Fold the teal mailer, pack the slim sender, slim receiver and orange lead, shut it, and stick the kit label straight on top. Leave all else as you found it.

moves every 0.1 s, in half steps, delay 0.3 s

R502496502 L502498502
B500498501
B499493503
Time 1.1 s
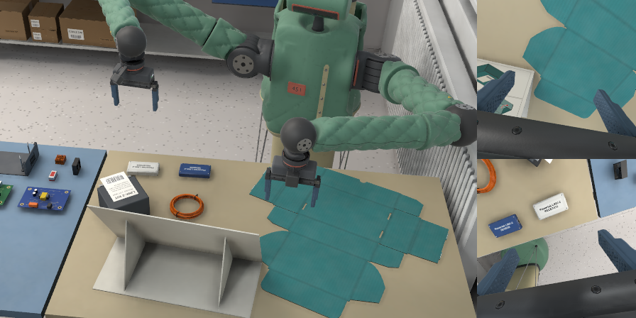C539 R438764637500600500402500519110e407712760 L549776549500600500598500481110e667739592

B497486507
B496478510
B496472513
B495465516
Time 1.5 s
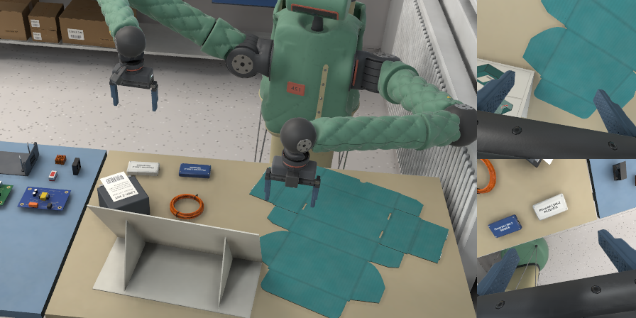C539 R437764636500600500402500519110e406712760 L549776549500600500598500481110e666739593

B493460518
B493456520
B493451522
L504496502 B492448524
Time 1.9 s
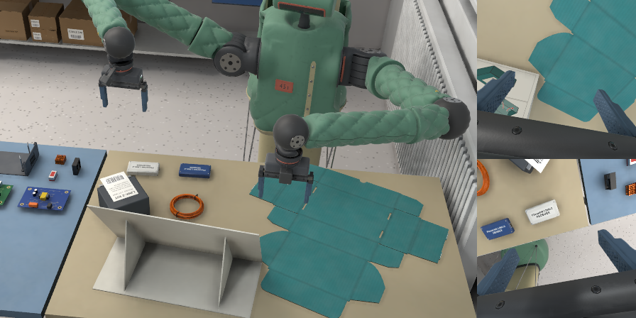C539 R429764635500600500401500515110e394713757 L544776553500600500599500486110e660738600

B492447525
B492446525
B492445524
B492447524
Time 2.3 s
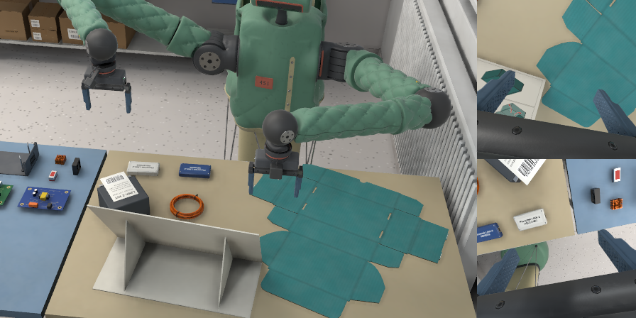C539 R416764631500600500400500508110e374712751 L537776557500600500600500492110e650739613

B492451523
B493454521
B493458519
B494462517
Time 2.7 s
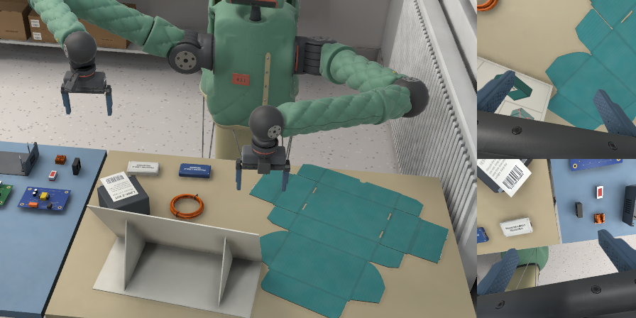C539 R403764626500600500400500500110e352712742 L529776562500600500600500500110e638739626

B495469514
B496476511
B497482509
R504496504 B498490505
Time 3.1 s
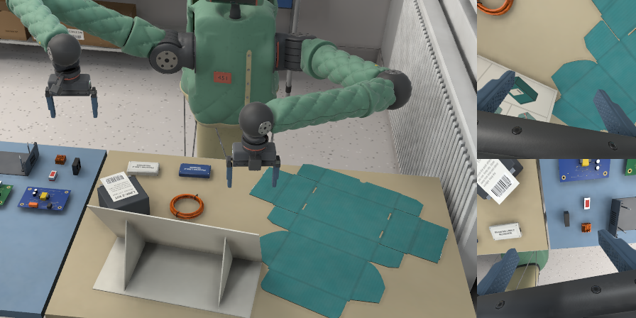C539 R394764622500600500400500495110e335712734 L523776565500600500600500506110e628739635

hold
hold
hold
hold
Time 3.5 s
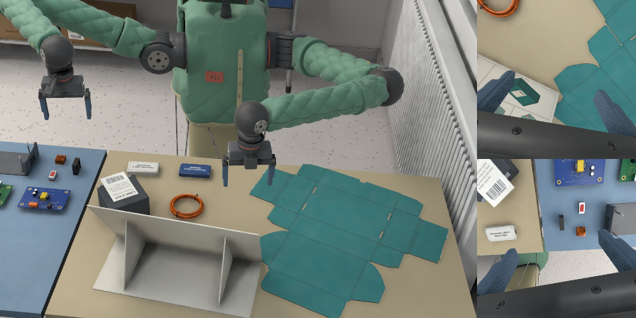C539 R390764620500600500400500492110e328712730 L521776566500600500600500508110e623739639

hold
hold
hold
hold
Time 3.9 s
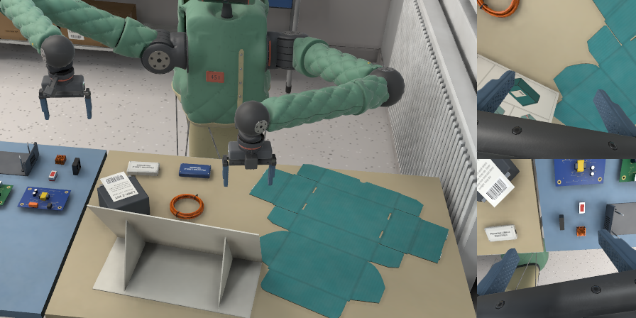C539 R391764620500600500400500492110e328712731 L521776566500600500600500508110e623739639

hold
hold
R500498502 L500498502
Re503492486 Le489502493
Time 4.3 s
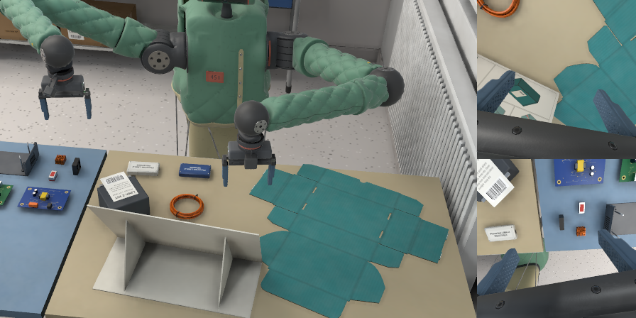C539 R391764620500600500400500492110e328712731 L521776566500600500600500508110e623739639

hold
Re501488486 Le493500493
R502498504e501488486 Le493500491
Re501484486 Le493496491
Re501486484 L502500504e493498491
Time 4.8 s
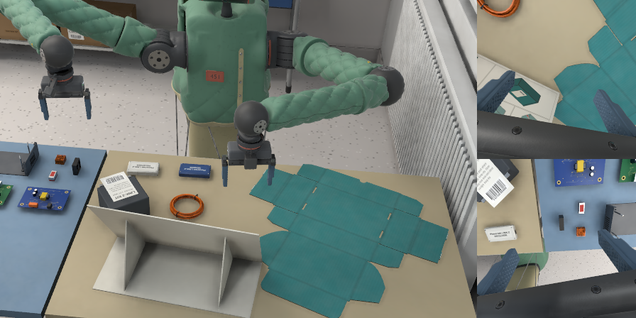C539 R390764620500600500400500492110e328712731 L521776566500600500600500508110e623738639

Re501484484 Le493496491
Re501482484 Le493496491
Re501480484 Le493494491
Re501480484 Le493492491
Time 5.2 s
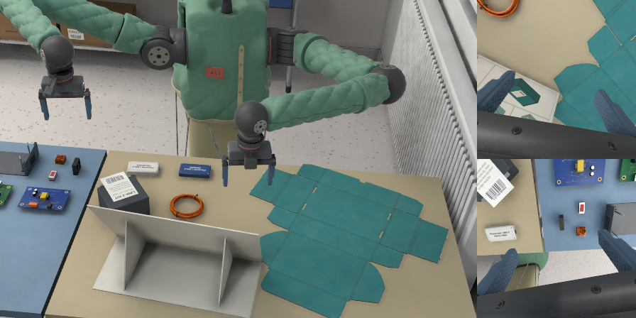C539 R390764620500600500400500492110e327710730 L521776566500600500600500508110e624736639

Re499478484 Le493492491
Re498478482 Le493492491
Re498476482 Le493488491
Re498474482 Le493488491
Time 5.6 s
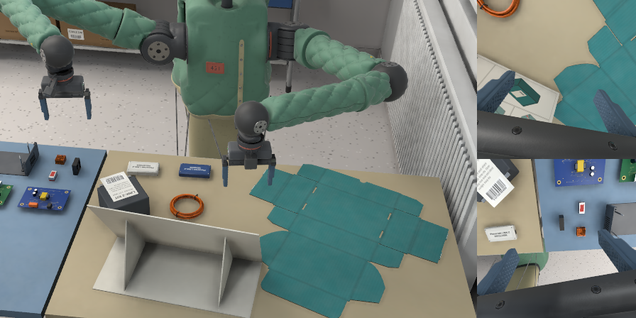C539 R390764620500600500400500492110e326706729 L521776566500600500600500508110e624733638

Re500472482 L502498502e493488491
R502498504e500472482 Le491488491
Re498472482 Le491488491
Re498472480 Le491488491
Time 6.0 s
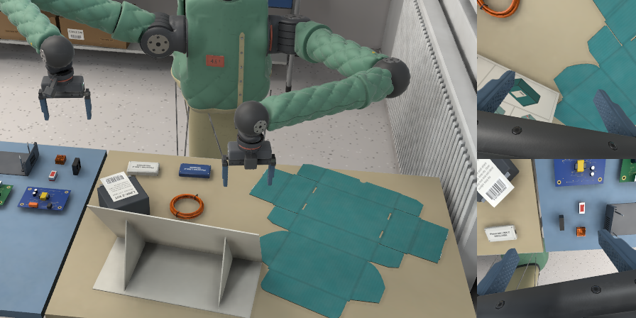C539 R390764620500600500400500492110e324702728 L521776566500600500600500508110e625729638

Re498470480 Le491488491
Re500468480 Le491486491
Re500470480 Le491486491
Re500470480 Le491488491
